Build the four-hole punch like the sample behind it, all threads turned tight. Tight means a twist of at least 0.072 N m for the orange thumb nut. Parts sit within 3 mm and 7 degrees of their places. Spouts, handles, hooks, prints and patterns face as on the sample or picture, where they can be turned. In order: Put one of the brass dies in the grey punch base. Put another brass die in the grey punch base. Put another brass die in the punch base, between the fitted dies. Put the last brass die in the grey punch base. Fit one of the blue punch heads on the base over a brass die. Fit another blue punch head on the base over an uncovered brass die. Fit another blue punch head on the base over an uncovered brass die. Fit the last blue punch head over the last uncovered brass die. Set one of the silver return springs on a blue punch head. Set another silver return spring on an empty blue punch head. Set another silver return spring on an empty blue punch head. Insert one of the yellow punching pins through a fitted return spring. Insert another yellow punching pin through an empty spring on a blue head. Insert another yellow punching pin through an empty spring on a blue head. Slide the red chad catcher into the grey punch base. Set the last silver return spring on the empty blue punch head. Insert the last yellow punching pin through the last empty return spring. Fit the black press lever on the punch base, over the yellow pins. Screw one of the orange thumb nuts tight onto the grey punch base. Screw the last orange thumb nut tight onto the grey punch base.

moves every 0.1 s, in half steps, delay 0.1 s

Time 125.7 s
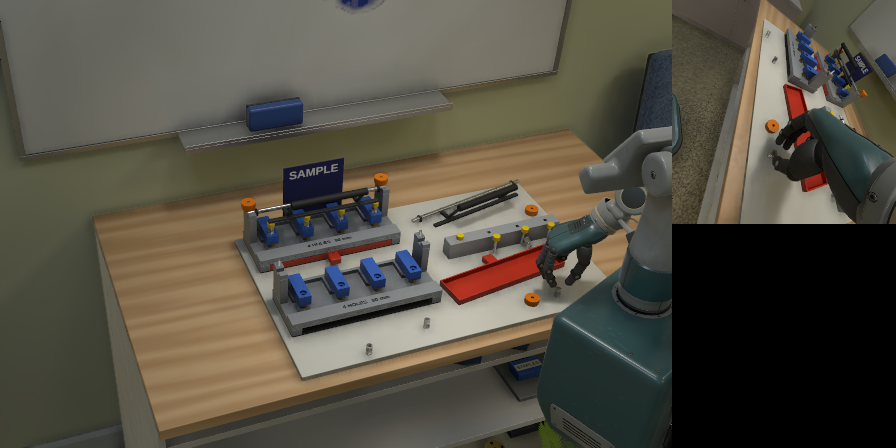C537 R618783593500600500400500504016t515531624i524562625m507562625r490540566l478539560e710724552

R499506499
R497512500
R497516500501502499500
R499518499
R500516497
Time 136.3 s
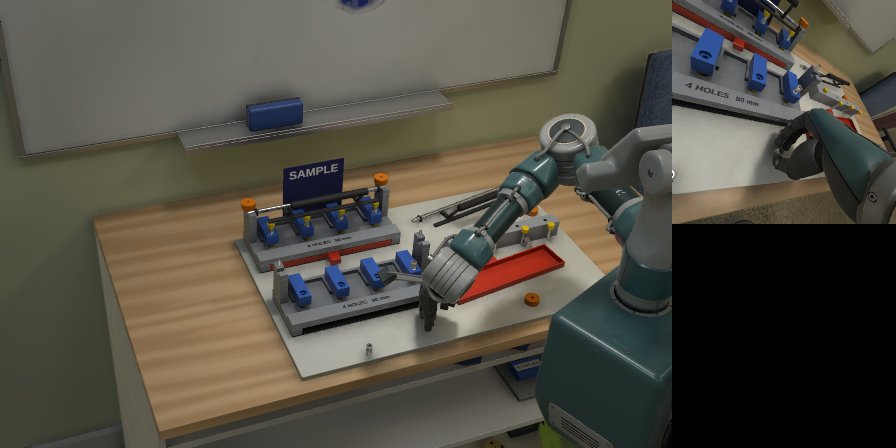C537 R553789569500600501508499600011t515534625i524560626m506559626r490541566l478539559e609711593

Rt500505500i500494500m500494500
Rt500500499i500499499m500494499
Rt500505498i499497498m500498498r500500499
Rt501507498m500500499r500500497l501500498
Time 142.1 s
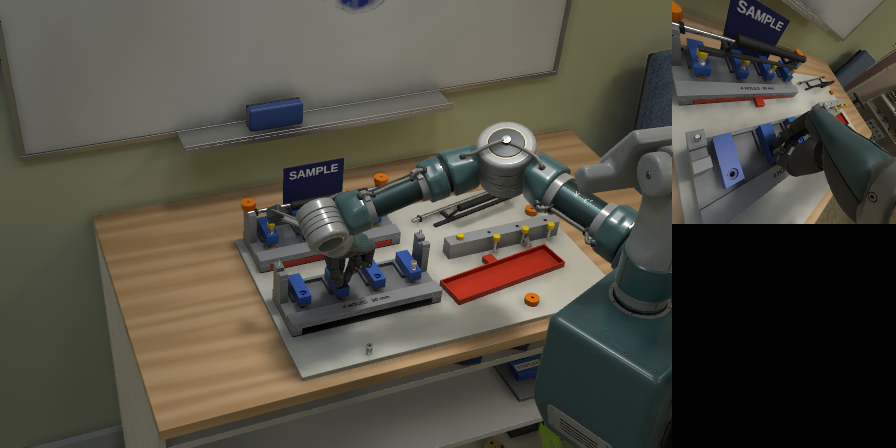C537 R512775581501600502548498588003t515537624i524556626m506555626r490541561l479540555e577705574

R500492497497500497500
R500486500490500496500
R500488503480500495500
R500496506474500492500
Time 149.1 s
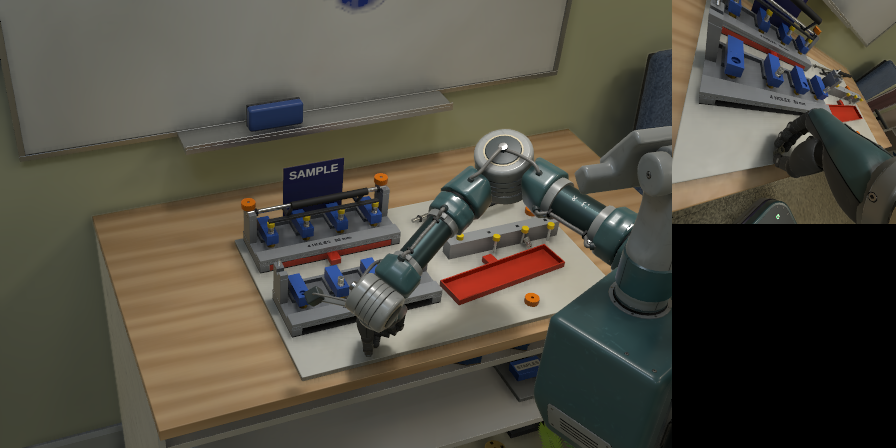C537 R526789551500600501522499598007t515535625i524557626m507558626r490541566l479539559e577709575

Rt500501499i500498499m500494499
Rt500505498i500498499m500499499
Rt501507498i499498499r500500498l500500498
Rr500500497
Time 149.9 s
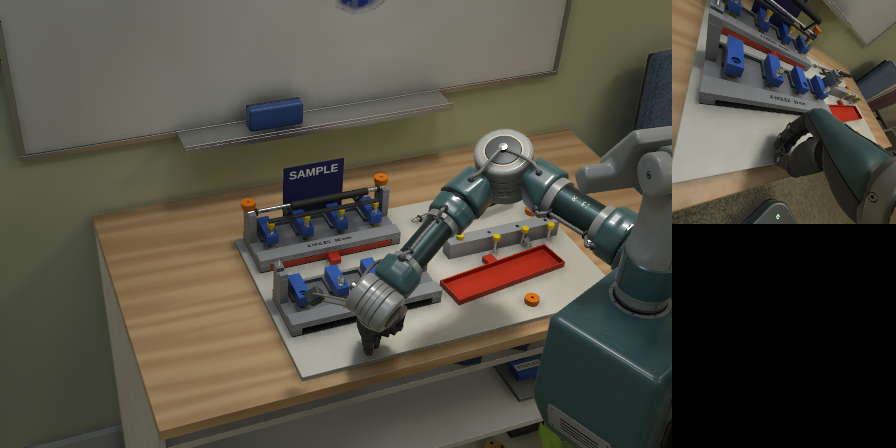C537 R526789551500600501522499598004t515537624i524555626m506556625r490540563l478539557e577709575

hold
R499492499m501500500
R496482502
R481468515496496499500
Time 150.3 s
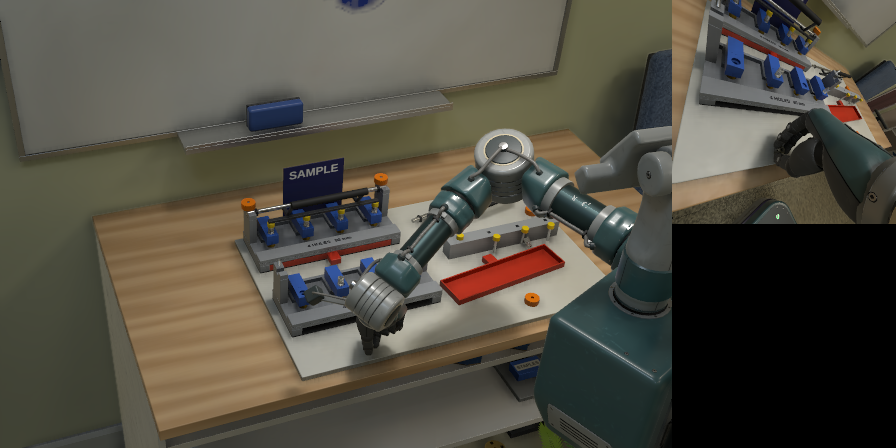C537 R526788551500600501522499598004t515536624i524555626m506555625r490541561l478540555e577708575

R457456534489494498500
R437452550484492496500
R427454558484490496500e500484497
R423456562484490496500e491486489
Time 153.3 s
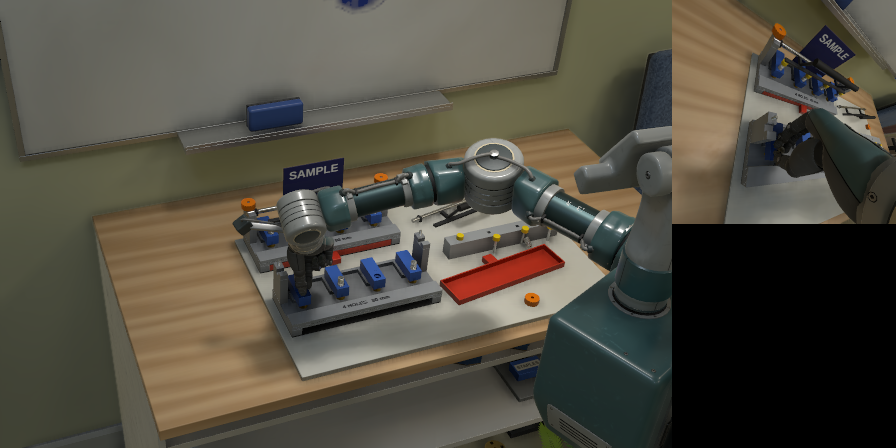C537 R495776576506599486509514599004t515536624i524555626m507556625r490541561l478540555e572710570

R504500490527500512500
R501500493516500506500
hold
hold
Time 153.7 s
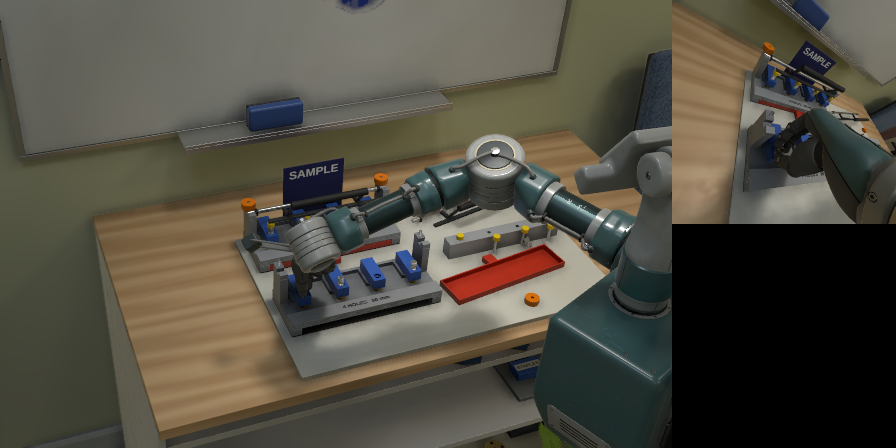C537 R496776575496600506508494600004t515536624i524555626m507556625r490541561l478540555e573708570

R501500499
hold
hold
hold
R500500497500496500500t501503499
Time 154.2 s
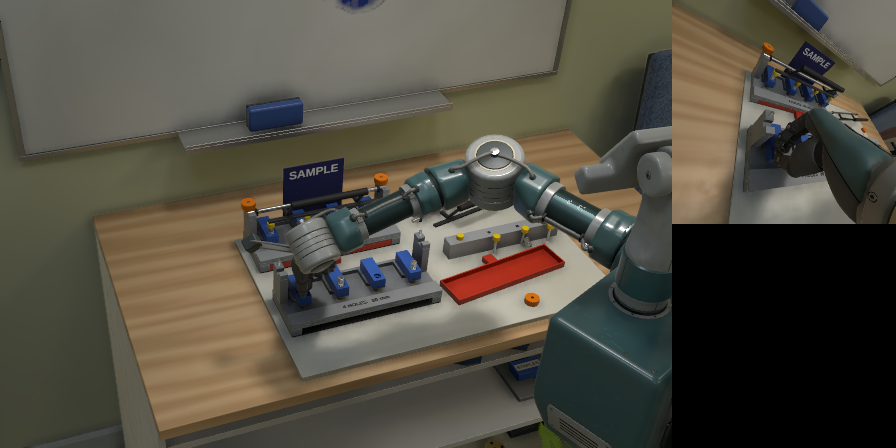C537 R496776575496600506508494599004t515536624i524555626m507556625r490541561l478540555e572708570

R500500497500494500500t500501500i500499500
R501498499t500499500i500501500m500501500
Rt500499500i500502500m500502500
Rt500498500i500502500m500503500
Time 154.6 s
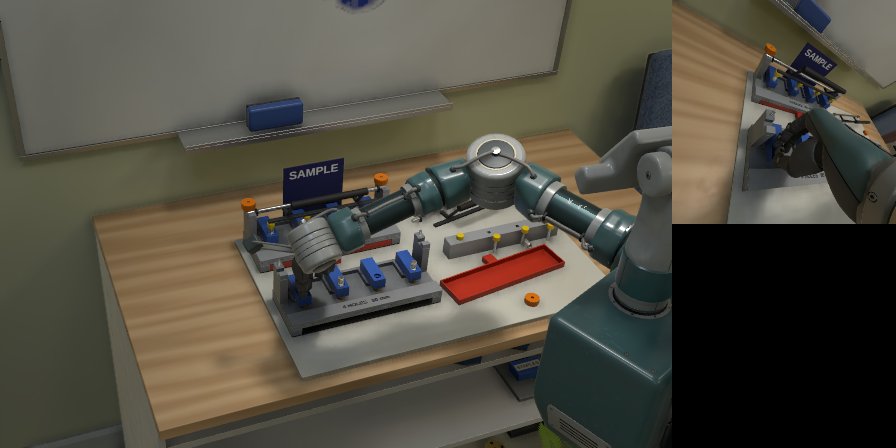C537 R496776575496600506506494600006t515535625i524556626m507556625r490541561l478540555e573708570

Rt500498500i500503500m500503500
R500498497t500495500i500506500m500505500r500500501l500500501
R500496497t500497500r500500502l501499502
R500482497500502500500r500499503l501499503
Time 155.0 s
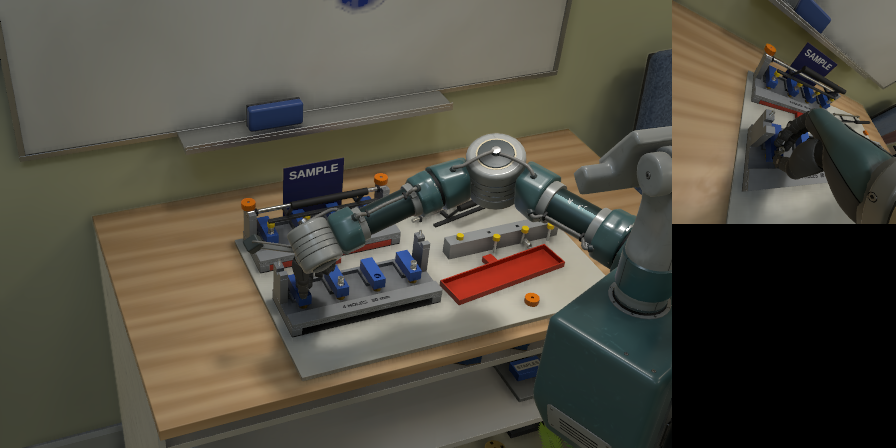C537 R496776575496600506506494600012t515533625i524560626m507560625r490541561l478540555e573708570

R503466497500504500500r500499503
R513442504500500500500r500499503l500500502e516464509
R530428514501494499500r500500502l500500502e535450524
R556434530500484500500e567448548
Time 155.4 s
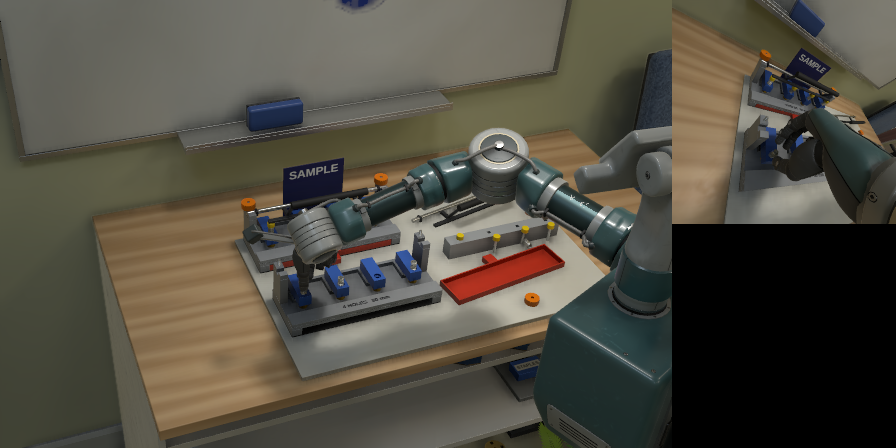C537 R496770575496600506506494600017t515531625i524563626m507563625r490540564l479539558e574704571

R579458541499476499500r500500501
R594480549499472499500
R597494549499470499500
R597502549499470499500e624494555
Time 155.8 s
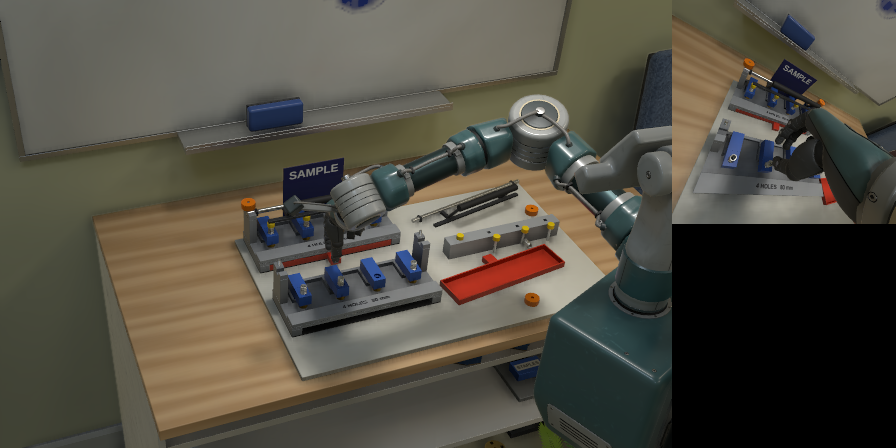C537 R512760583496600505491494599017t515531625i524563626m507563625r490540566l479539559e593695583

R597502549499470499500e626496543
R597502549500470497500e632502535
R598502550500472497500e633512525
R597502549498472496500e636516515
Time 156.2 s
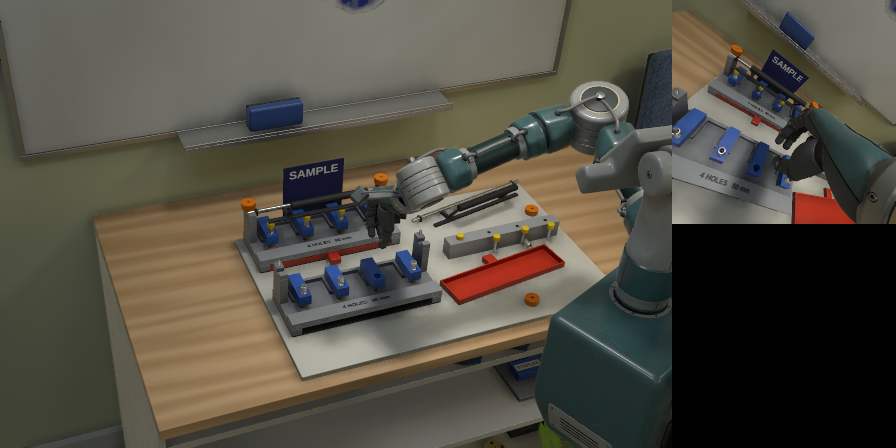C537 R532760594496600503469495595017t515531625i524563626m507563625r490540566l479539559e620695593

R597502549499470499500e637518502
R597502549499470499500
R599502549500470497500
R598502550500470497500
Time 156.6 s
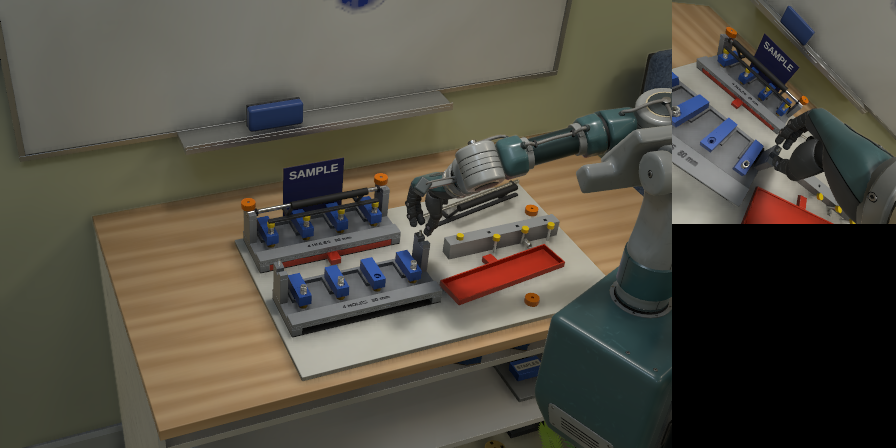C537 R553761605496600502449497586017t515531625i524563626m507563625r490540566l479539559e649698594

R597502549500470497500
R597502549500472497500
R597502549500470497500
R597502549500470497500
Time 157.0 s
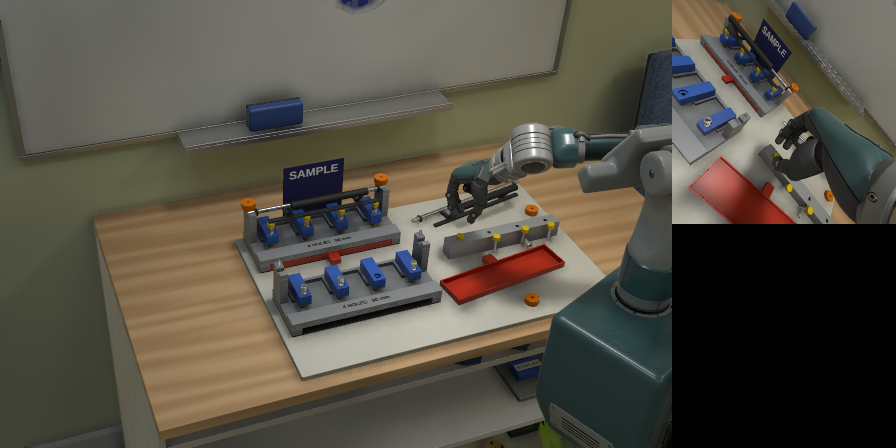C537 R574762616498600501432498573017t515531625i524563626m507563625r490540566l479539559e674706587

R597502549500470497500
R595510547500470497500
R592520545501472499500
R576542538501476499500
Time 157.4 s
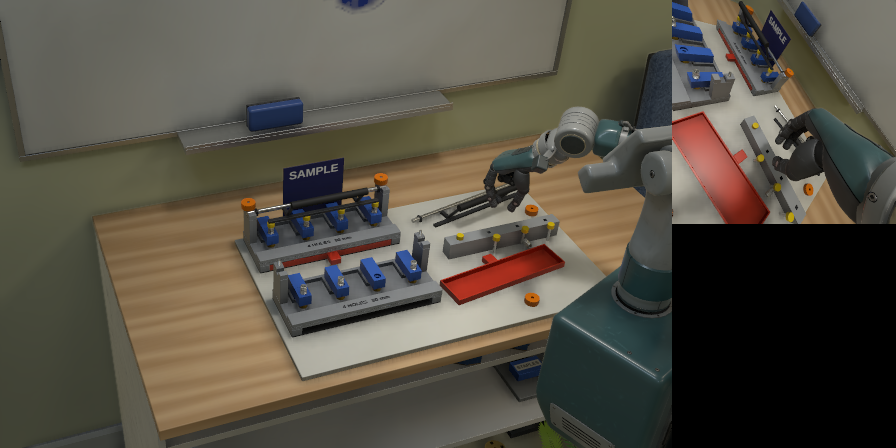C537 R595763627499600500417499556017t515531625i524563626m507563625r490540566l479539559e689713577

R556560528501482499500
R532558513500490497500
R511540502
R500518497501498499500
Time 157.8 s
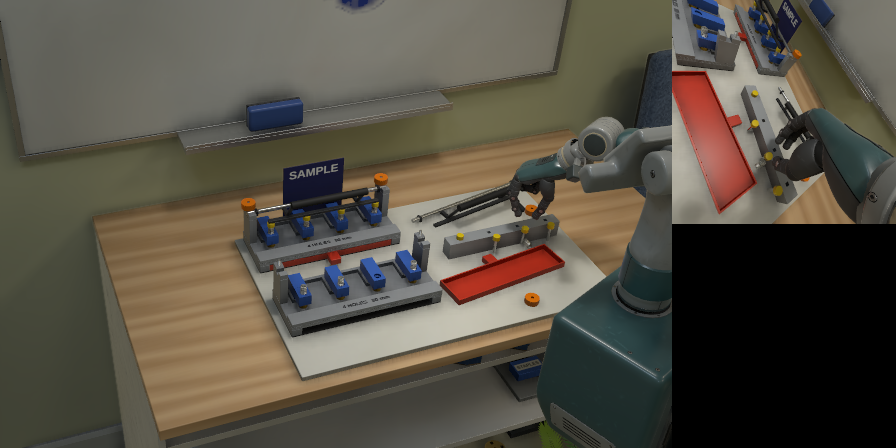C537 R607774633500600500411500545017t515531625i524563626m507563625r490540566l479539559e693716574

R498508496
R500502497
hold
hold
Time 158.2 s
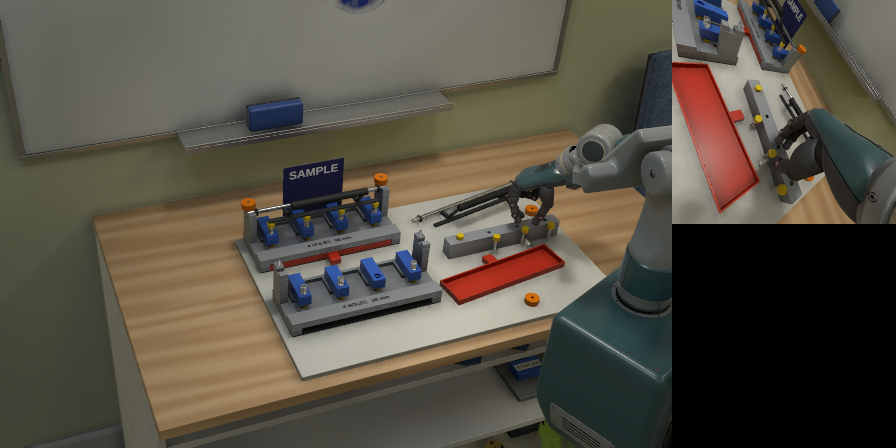C537 R607777633500600500410500544017t515531625i524563626m507563625r490540566l479539559e693716574

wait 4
R498498496
hold
hold
hold
R498508496
R498516493
R500522494
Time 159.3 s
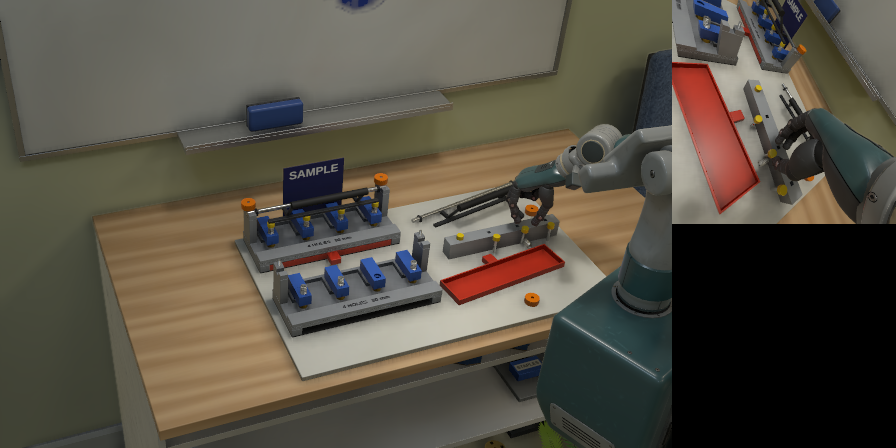C537 R607777633500600500410500544017t515531625i524563626m507563625r490540566l479539559e693716574

R500520494
R500512497
hold
Ri500500499
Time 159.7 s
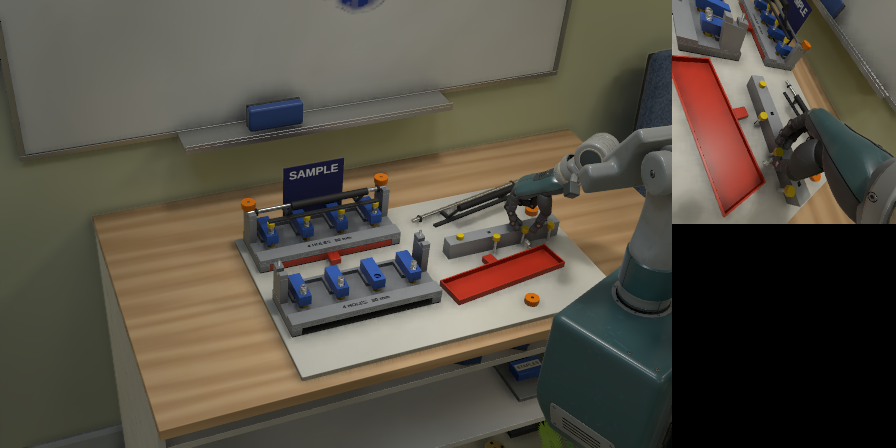C537 R607781633500600500410500544017t515531625i524563626m507563625r490540566l479539559e693716574

hold
hold
Ri499500500
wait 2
R501500496t500506500i500497501m500495501
R503502497
Rt500506500i500495500m500495500
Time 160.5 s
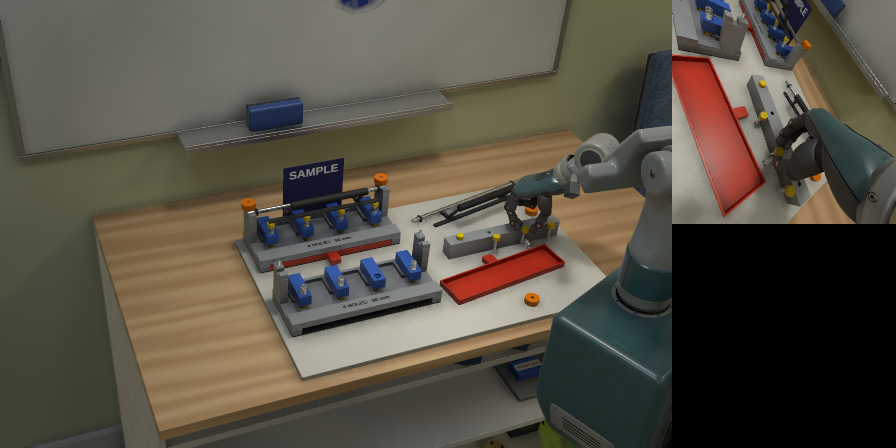C537 R607781633500600500410500544015t515532625i523563625m507562625r490540566l479539559e693716574

Rt500506499i500493499m500494499
Rt500501499i500496499m500498499
Rt501506498m499497499r500500499l500500499
Rt501509497i499496498m499497498r500500497l501500497
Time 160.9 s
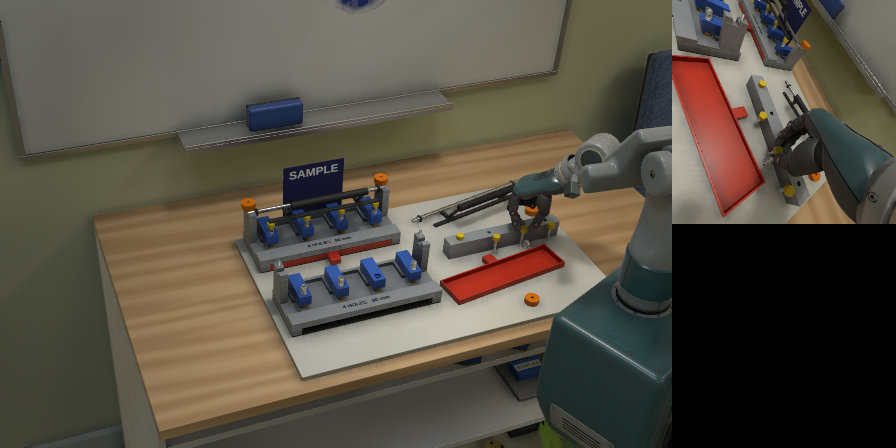C537 R607781633500600500410500544008t515535625i524559626m507557626r490540566l479539559e693716574

R501504496500500500500
Rr500500497
R501502496r500500497l500500498
Rl500500498
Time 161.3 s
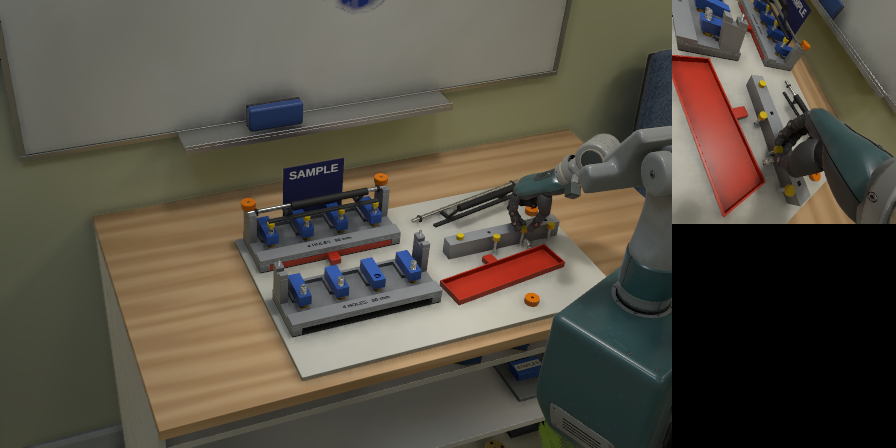C537 R607781633499600500410499545006t515537624i524560625m506556625r490540563l479539557e693716574

Ri499495499r500500497l500501498
R500500497
R500486497m500499500r500501498l500501498
R495468493
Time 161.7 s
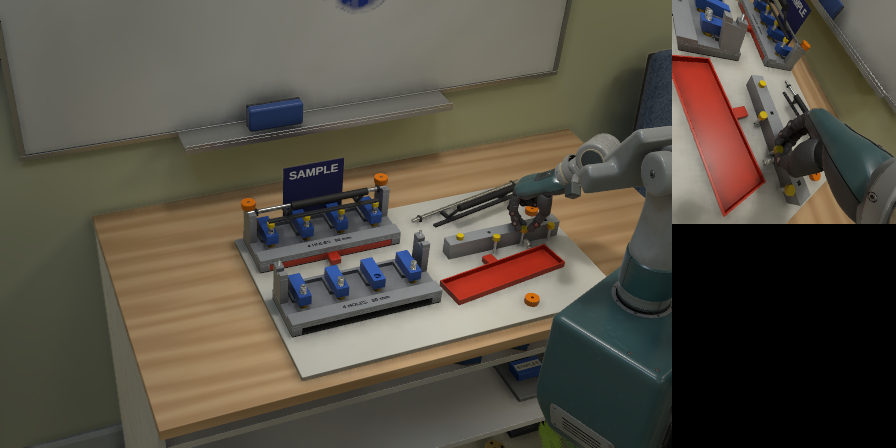C537 R607781633499600500410499545006t515537624i524560626m506556625r490540560l479540554e693716574

R480440484
R461424472500500500500i499494498m500498499r500501499l500501499
R438430461
R420448451
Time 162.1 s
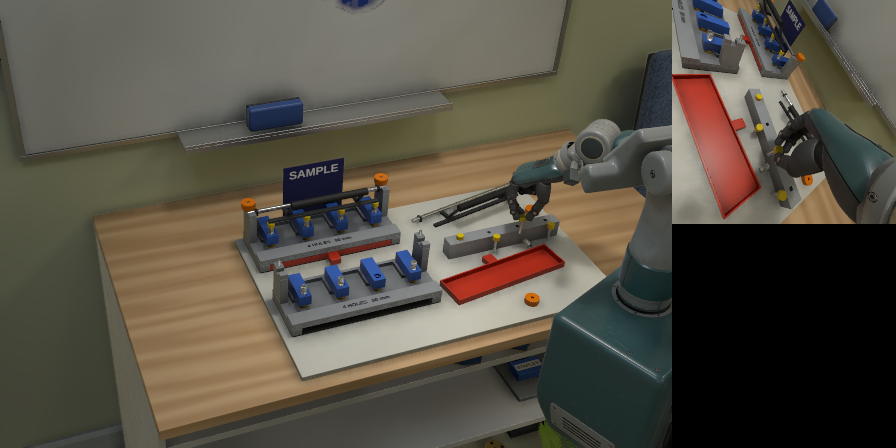C537 R604770630500600500411500545006t515537624i524560626m506556625r490541559l478541553e693716574

R413464444r499501499
R410474441
R409478440e448476536
R409476440e442468536
